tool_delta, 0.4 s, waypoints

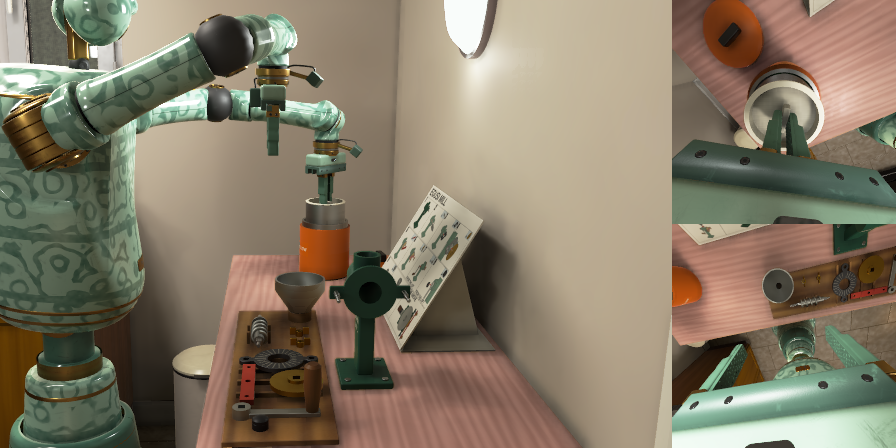R -123 153 1421, 0 100 0, 11 0 -99, 110. L -19 331 1808, 1 100 0, -61 1 -79, 8. Base. Camera 530, 0 21 98, 100 -2 0

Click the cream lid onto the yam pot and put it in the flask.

R500500500 L500500550499499499492 B500500500
